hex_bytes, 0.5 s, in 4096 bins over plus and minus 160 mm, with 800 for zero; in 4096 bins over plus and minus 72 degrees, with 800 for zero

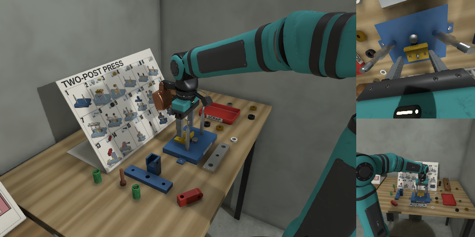R 30 469 729, 0 100 0, -49 0 -87, 66. Camera 530, 1 51 86, 100 -1 0

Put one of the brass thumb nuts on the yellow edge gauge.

6922D86A18067F77C3920
